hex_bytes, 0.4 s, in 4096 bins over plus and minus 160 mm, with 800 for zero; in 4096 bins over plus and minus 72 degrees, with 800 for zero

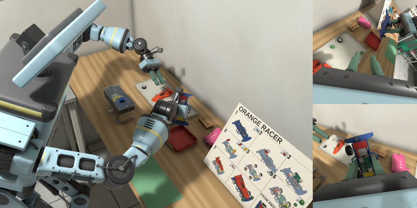R 92 880 1077, 36 57 74, 91 -6 -40, 39. L -2 880 1283, 44 59 -68, -61 -36 -71, 32. Base. Camera 1039, -1 62 78, 100 2 0

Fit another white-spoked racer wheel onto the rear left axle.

7FB80680D8037FB3D5BBC3DD5B953B8907C992FB4B800800800
